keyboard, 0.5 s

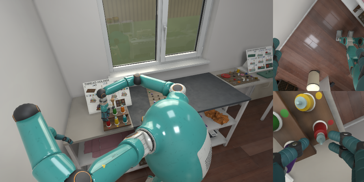R -281 782 804, 0 100 0, -16 0 -99, 33, tips 0 -25 145, 12 24 146, -12 25 146. L -384 535 341, 0 100 0, 60 0 80, 126, tips 0 75 145, 12 -74 147, -12 -74 147. Base. Camera 892, -3 56 83, 100 6 0

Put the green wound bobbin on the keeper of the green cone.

R> d21 r79 w26 e5 x1
